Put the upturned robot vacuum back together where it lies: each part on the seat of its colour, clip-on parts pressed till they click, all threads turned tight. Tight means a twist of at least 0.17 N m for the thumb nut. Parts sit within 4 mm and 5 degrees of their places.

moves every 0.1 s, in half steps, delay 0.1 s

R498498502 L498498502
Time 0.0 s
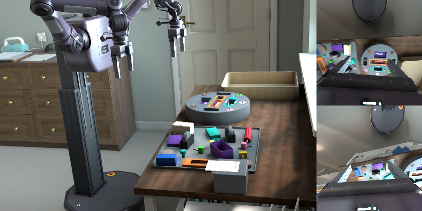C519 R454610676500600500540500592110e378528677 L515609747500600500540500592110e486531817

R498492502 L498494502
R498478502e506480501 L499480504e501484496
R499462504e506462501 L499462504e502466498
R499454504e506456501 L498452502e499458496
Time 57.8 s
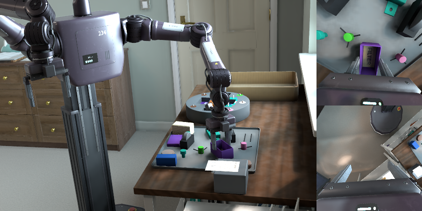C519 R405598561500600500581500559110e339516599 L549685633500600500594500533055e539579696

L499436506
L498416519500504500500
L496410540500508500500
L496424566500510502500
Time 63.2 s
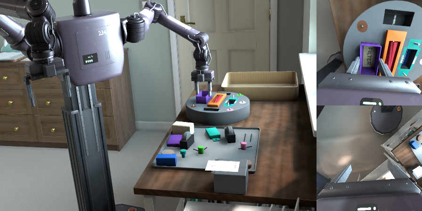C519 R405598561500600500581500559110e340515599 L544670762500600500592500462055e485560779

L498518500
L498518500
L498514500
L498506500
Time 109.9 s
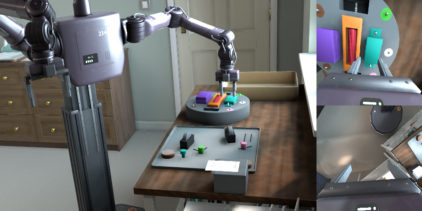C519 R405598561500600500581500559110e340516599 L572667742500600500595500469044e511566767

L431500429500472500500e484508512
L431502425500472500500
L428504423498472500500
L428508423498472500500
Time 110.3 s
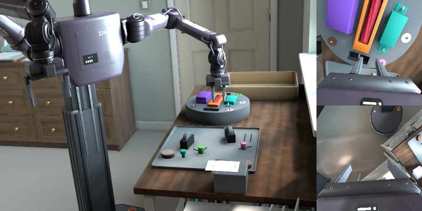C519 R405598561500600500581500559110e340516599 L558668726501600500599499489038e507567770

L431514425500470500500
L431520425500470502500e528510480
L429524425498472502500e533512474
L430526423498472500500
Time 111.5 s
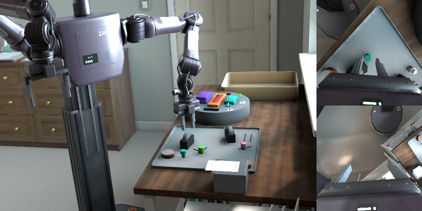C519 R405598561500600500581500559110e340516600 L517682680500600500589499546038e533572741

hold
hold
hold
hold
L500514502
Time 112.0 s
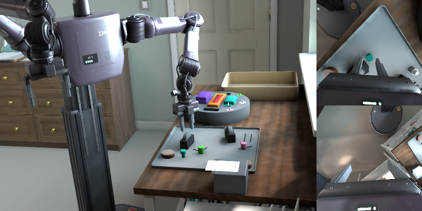C519 R405598561500600500581500559110e340516600 L517682680500600500589500546038e533572741

L498530502
L498528502
L498520502
L498510500
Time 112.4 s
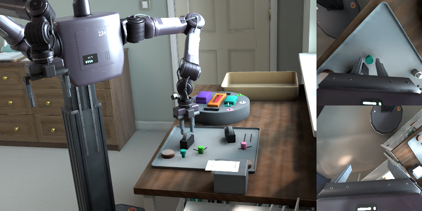C519 R405598561500600500581500559110e340516600 L517688680500600500589500546038e534574738

L498502502
hold
L498498502500500500462
hold
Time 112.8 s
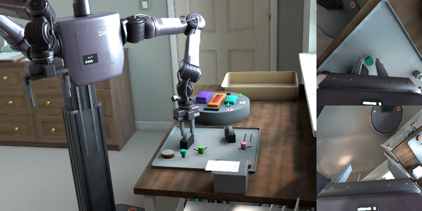C519 R405598561500600500581500559110e340516600 L517689680500600500589500546038e534574738

hold
hold
hold
hold
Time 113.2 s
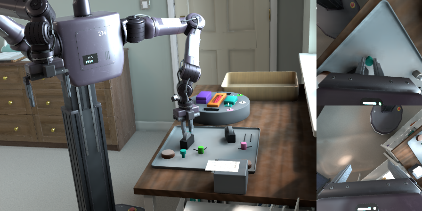C519 R405598561500600500581500559110e340516600 L517689680500600500589500546023e534574738

L498498500
L498490500
L500480500
L503456505500498500500
L508432510500494500500
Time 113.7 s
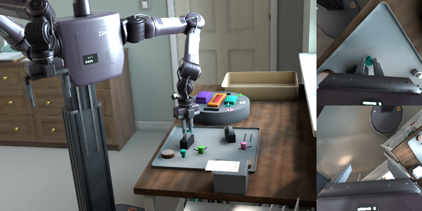C519 R405598561500600500581500559110e340516600 L517685680500600500589500546023e533573739

L522418526500488500500
L538416541500480500500
L555434556500472500500
L568456567502468500500
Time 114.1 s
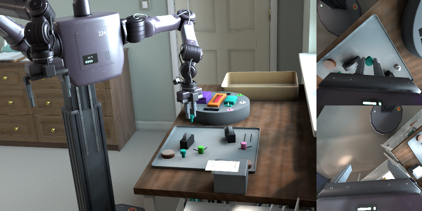C519 R405598561500600500581500559110e340516600 L524668687500600499583500556023e525570753

L573476572502464500500e448502552
L573492572500464500500
L573498572500464500500
L571500575500464500500
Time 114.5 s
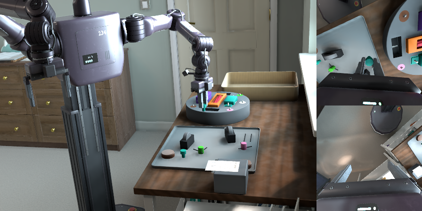C519 R405598561500600500581500559110e340516599 L542664705500600500562500579023e512569767

L573500572500464498500
L573498572502464498500
L571498573502464500500
L569498571500466500500
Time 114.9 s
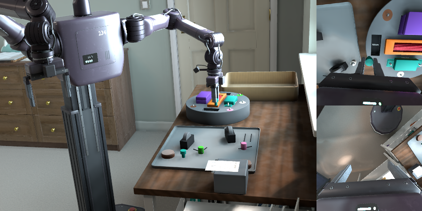C519 R405598561500600500581500559110e340516599 L557664719500600500540500591023e509568769

L565498562500470498500
L555498554502474498500
L537500537502480500500
L519502522500488500500
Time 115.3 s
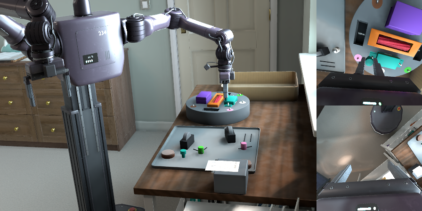C519 R405598562500600500581500559110e340516599 L571664733500600500518500598023e511568767

L506504511
L498506502
L498504498
L498502498
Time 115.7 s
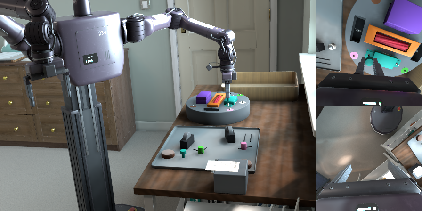C519 R405598561500600500581500559110e340516599 L572665734500600500516500599023e512568766

hold
hold
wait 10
L496502501
L496508501
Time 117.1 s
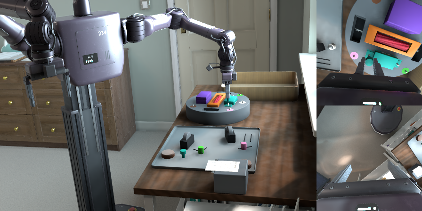C519 R405598561500600500581500559110e340516599 L572666734500600500516500599023e512568766

L496512499
L496512501
L498514500
L498516500
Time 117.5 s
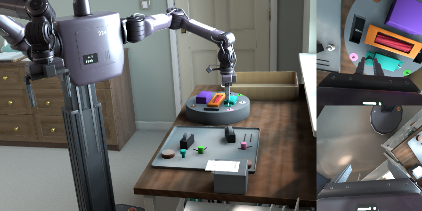C519 R405598561500600500581500559110e340516599 L572668734500600500516500599023e513568766

hold
L498502500
hold
hold
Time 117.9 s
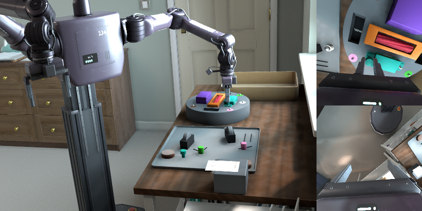C519 R405598561500600500581500559110e340516599 L572670734500600500516500599023e514568765

L498502500500544500500
L498502500500590500500
L498502500500606500500e504496499
L498502500500606500500
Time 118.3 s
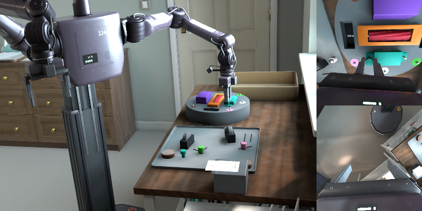C519 R405598561500600500581500559110e340516599 L572670734500600500564500577023e514566765

L498502498500606500500
L498502498500608500500
L496502499500608500500
L496502499500608500500e503496497
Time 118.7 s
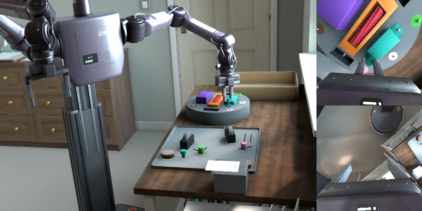C519 R405598561500600500581500559110e340516599 L572670734500600500599500517023e515565764

L496502499500608500500
L496502499500608500500
L496502499500608500500
L494502499500608500500e505496495
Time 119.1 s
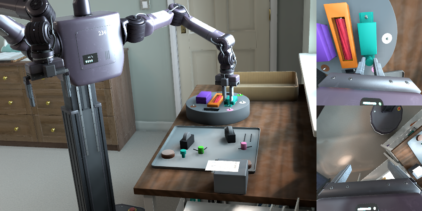C519 R405598561500600500581500559110e340516599 L572670734500600500573500432023e515562763

L494502499500608500500
L494502499500608500500
L494500499500606500500
L494500499500608500500e505500495
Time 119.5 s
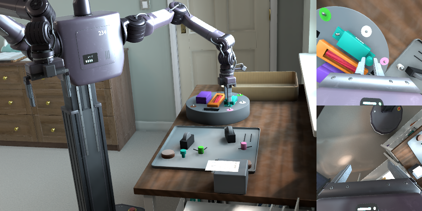C519 R405598561500600500581500559110e340515599 L572670734500600500511500401023e516561763

L494500499500608500500
L494500501500608500500
L494500501500608500500
L494500501500606500500
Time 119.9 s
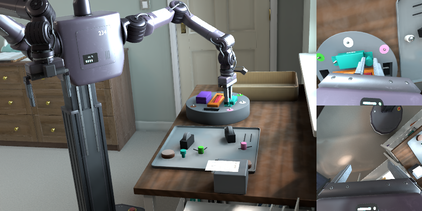C519 R405598561500600500581500559110e340515599 L572671734500600500435500424023e516560762

L494500501500606500500e502498498
L494500501500608500500
L495500503500608500500
L495500503500600500510
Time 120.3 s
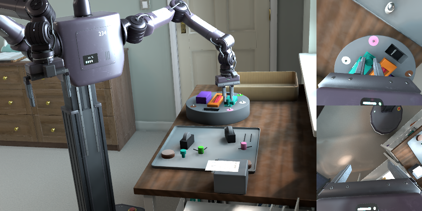C519 R405598561500600500581500559110e340516600 L572671734500600500400500495023e517558761

L497500503500562500508
hold
hold
hold
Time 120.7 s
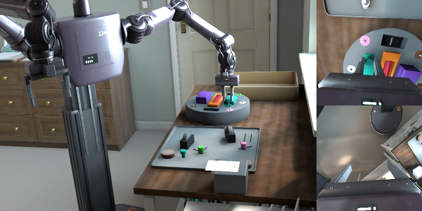C519 R405598561500600500581500559110e340516600 L572671734500600500405500532031e517557760

hold
hold
hold
hold
L496498501500458500500
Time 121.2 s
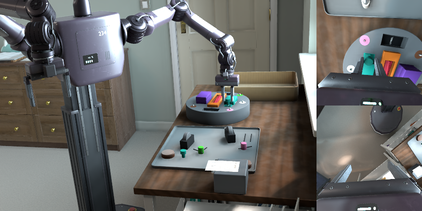C519 R405598561500600500581500559110e340516600 L572671734500600500405500532031e517557760

L496498501500412500500
L498498500500398500500e499516504
L498498500500398500500
L498498500500398500500
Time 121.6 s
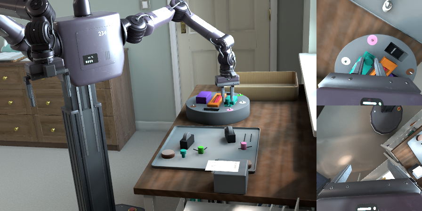C519 R405598561500600500581500559110e340516599 L572671734499600499404499471031e517559762

L498498500502396500500
L498498500502396500500
L496498501500398500500e497512505
L498498500500398500500
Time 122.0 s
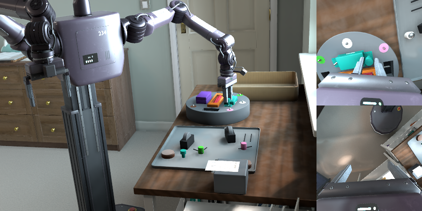C519 R405598561500600500581500559110e340516599 L572671734500600500446500416031e517559762

L498498500500396500500
L496498501500396500500
L498498500500398498500
L498498500500398500500e497514505
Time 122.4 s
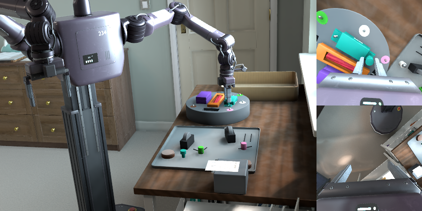C519 R405598561500600500581500559110e340516599 L572671734500600500532500405031e515561763

L498498500500396500500
L498498498500396500500
L496498501500398500500
L498498500500398500500
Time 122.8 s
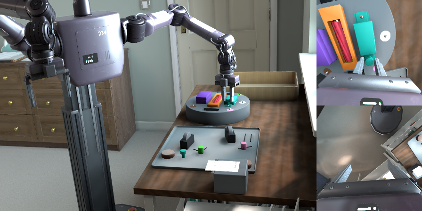C519 R405598561500600500581500559110e340516599 L572671734500600500585500448031e515563764

L498498500500398500500
L498498500500396500500e498514502
L496498501500396500500
L498498500500398500500
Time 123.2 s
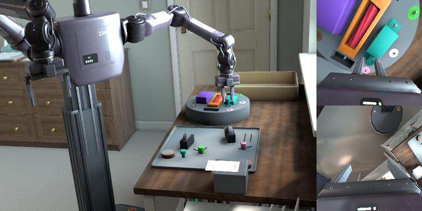C519 R405598561500600500581500559110e340516600 L572671734500600500594500534031e514566765

L498498500500398500500
L498498500500396500500e500514502
L498498500500396500500
L498498500500398500500
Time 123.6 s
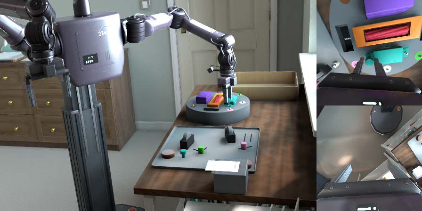C519 R405598561500600500581500559110e340516600 L572671734500600500551500586031e514567765

L496498501500398500500
L498496500500398500500
L496498501500404500500e498514500
L498498498500440500500
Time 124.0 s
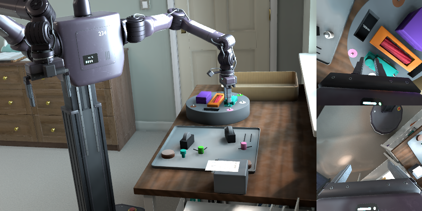C519 R405598561500600500581500559110e340516600 L572671734500600501474499597031e513568765

hold
L498498500
L498498500500500498469
hold
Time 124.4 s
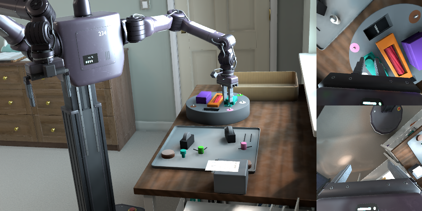C519 R405598561500600500581500559110e340516600 L572671734499600501450499586031e513570765

hold
hold
hold
hold
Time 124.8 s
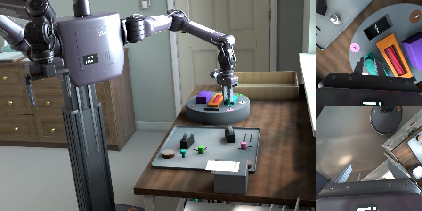C519 R405598561500600500581500559110e340516600 L572671734500600500450500586024e513570766

hold
hold
L496498501500544500500
L496498501500590500500
L496498501500602500500
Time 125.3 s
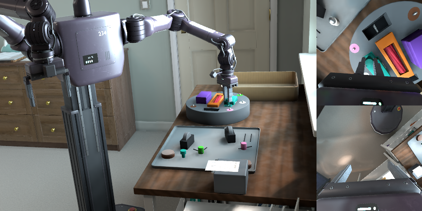C519 R405598561500600500581500559110e340516600 L572671734500600500472500596022e513569765

L496498501500602500500e505492495
L498498500500604500500
L498498500500604500500
L498498500500604500500e504496499
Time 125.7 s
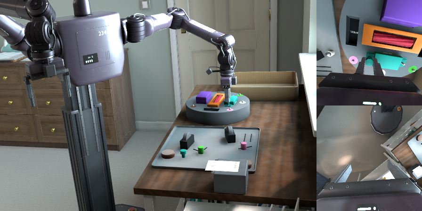C519 R405598561500600500581500559110e340516599 L572671734500600500539500592022e514567765

L496498501500602500500
L496498499500602500500
L496498499500604500500
L496498499500604500500
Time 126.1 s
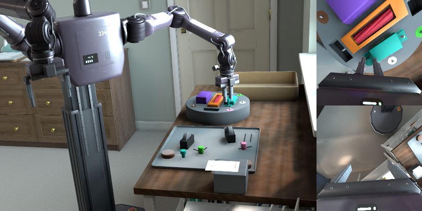C519 R405598562500600500581500559110e340516599 L572671734500600500596500527022e514564764

L496498499500604500500e502498500
L496498499500604500500
L496498499500602500500
L496498499500602500500
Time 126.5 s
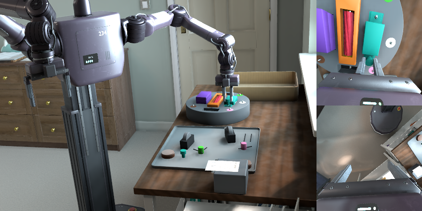C519 R405598562500600500581500559110e340516600 L572671734500600500587500450022e515563764

L496498499500604500500
L494498499500604500500
L494498499500604500500e503500497
L494498499500604500500
